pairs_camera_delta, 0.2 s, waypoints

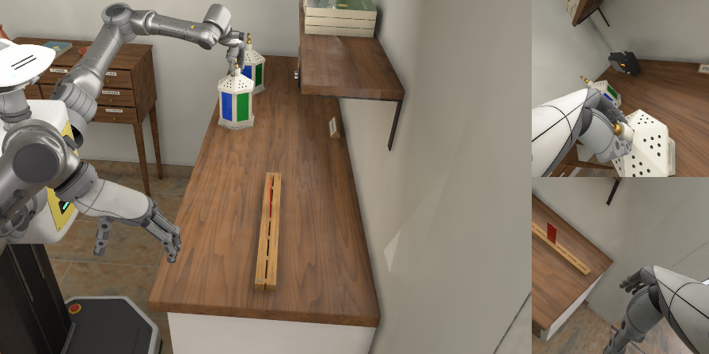R -221 119 727, -4 82 58, 100 1 6, 104, tips 9 -10 133, 25 112 135, 7 113 135, -11 113 131. L -111 -395 1570, -4 82 56, -37 51 -78, 26, tips 15 -28 134, 26 -70 135, 6 -70 136, -11 -47 60. Base. Camera 1703, 4 -82 -58

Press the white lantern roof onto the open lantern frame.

R: position x=+0 y=+0 z=+0 rotation rx=+0.0 ry=+0.0 rz=+0.0 | L: position x=+1 y=-7 z=+12 rotation rx=+0.6 ry=+0.5 rz=+0.0 grip=-15 thumb thumb_x=+0 thumb_y=-23 thumb_z=-7 index index_x=-1 index_y=+11 index_z=-3 middle middle_x=+0 middle_y=+12 middle_z=-4 ring ring_x=+0 ring_y=+1 ring_z=+1 | base forward=+0 left=+0 turn_left=+0.0
